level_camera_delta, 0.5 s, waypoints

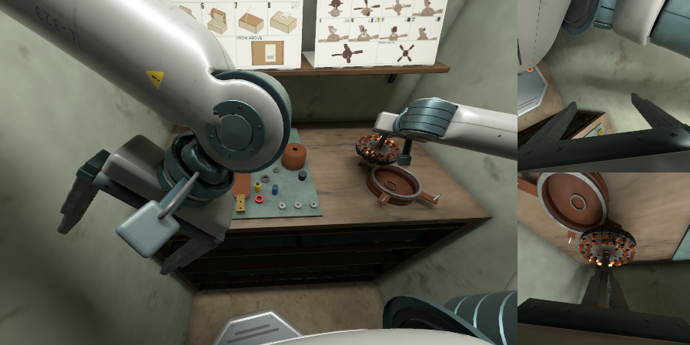R 423 367 521, 33 62 71, -91 0 42, 17. L -191 265 107, -70 70 -12, -71 -68 16, 128. Base. Camera 555, 0 73 68, 100 0 0

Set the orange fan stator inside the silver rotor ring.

R562526435501500499483 L499500499500500500500 B500500500
